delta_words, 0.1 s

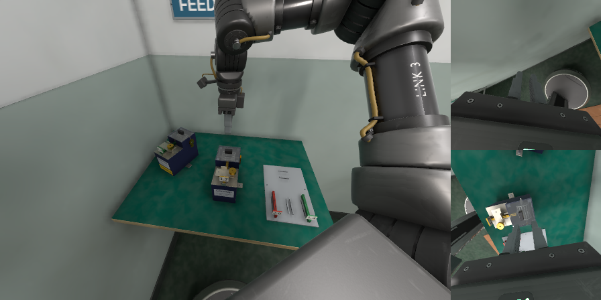R 10 278 433, -1 100 0, 15 0 99, 24. L -335 204 29, -47 85 -23, 65 51 56, 16. Base. Head -26 42. Camera 526, 0 66 75, 100 0 0

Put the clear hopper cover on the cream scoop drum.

done
